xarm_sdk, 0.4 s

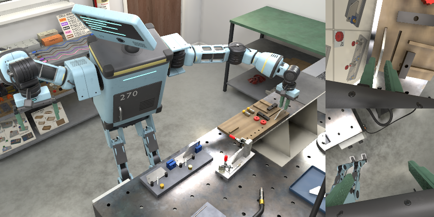R 337 -482 426, 0 0 -100, 0 -100 0, 110. L 390 743 81, 0 0 -100, -98 -19 0, 19. Base. Camera 1329 -505 1125, -71 37 -59, 48 88 -2
right.set_servo_cartesian([336.6, -481.8, 425.5, -179.9, 0.0, 0.0])
right.set_gripper_position(850)
left.set_servo_cartesian([390.3, 742.6, 80.7, -180.0, 0.1, -79.0])
left.set_gripper_position(149)
base.move(0.0, 0.0, 0.0)

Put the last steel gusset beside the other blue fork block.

right.set_servo_cartesian([336.6, -481.7, 425.5, -179.9, 0.0, 0.0])
left.set_servo_cartesian([390.7, 742.4, 51.2, -180.0, 0.1, -78.6])
